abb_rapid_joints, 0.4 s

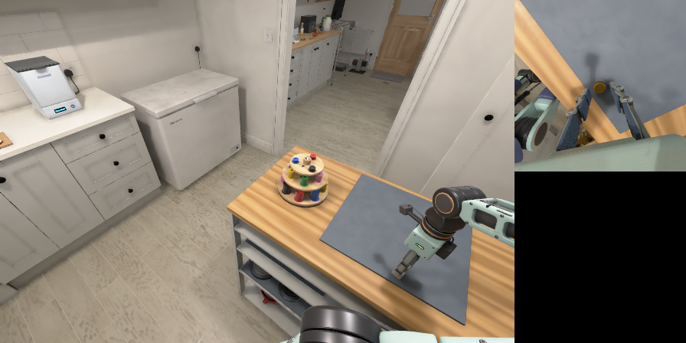R joints -61 -65 -106 118 -74 65 -29, 208 -383 937, -1 -1 -100, 35 -94 0, 45. Torso joints 437. Base. Camera 2 115 1582, 74 -18 -65, -24 -97 0
MoveAbsJ [-60.9,-64.6,-106.2,118.3,-73.9,65.4,-28.7], vmax, fine, tool0;
g_MoveTo 44.8;
Set_torso [436.8];
Set_base [0.0,0.0,0.0];

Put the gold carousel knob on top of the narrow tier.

MoveAbsJ [-62.1,-66.2,-109.0,118.4,-76.5,63.6,-27.4], vmax, fine, tool0;
g_MoveTo 21.8;
